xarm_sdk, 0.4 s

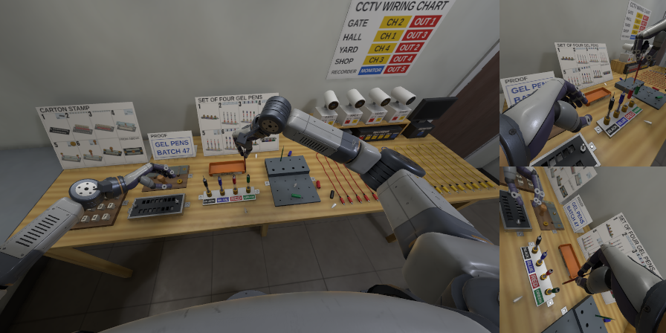R 563 -40 229, 1 -1 -100, 77 64 0, 0, tips 15 38 124, 16 54 125, 6 44 69, -10 41 62, -21 40 56. L 532 241 154, 3 -73 -68, -92 25 -30, 24, tips 15 -27 124, 21 -66 126, 4 -66 126, -12 -67 122, -27 -69 109. Base. Head -7 49. Camera 128 -9 654, 66 -8 -75, -12 -99 0
right.set_servo_cartesian([563.2, -39.7, 229.0, -180.0, 0.5, 129.7])
right.set_gripper_position(0)
right.move_thumb(15.1, 38.1, 124.0)
right.move_index(16.3, 53.8, 125.5)
right.move_middle(6.4, 43.7, 69.4)
right.move_ring(-9.7, 40.9, 62.3)
right.move_little(-21.3, 40.2, 56.2)
left.set_servo_cartesian([531.7, 240.9, 154.2, -156.0, -41.8, -121.6])
left.set_gripper_position(211)
left.move_thumb(15.1, -27.5, 124.3)
left.move_index(20.9, -66.1, 125.6)
left.move_middle(4.1, -66.5, 125.6)
left.move_ring(-12.4, -66.9, 121.7)
left.move_little(-27.5, -69.0, 109.2)
base.move(0.0, 0.0, 0.0)
head.move(-6.9, 48.7)

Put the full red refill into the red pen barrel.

right.set_servo_cartesian([540.4, 5.6, 242.9, -179.8, 0.2, 130.3])
right.set_gripper_position(1)
right.move_thumb(15.0, 42.1, 123.3)
right.move_index(16.7, 49.6, 124.5)
right.move_middle(6.4, 43.7, 69.3)
right.move_ring(-9.8, 41.1, 62.3)
right.move_little(-21.1, 40.2, 56.1)
left.set_servo_cartesian([531.8, 240.9, 154.2, -155.9, -41.8, -121.6])
left.set_gripper_position(214)
left.move_thumb(15.2, -27.1, 124.3)
left.move_index(21.4, -66.2, 125.6)
left.move_middle(4.1, -66.1, 125.4)
left.move_ring(-12.4, -67.2, 121.7)
left.move_little(-27.4, -68.7, 109.2)
base.move(0.0, -0.2, 0.0)
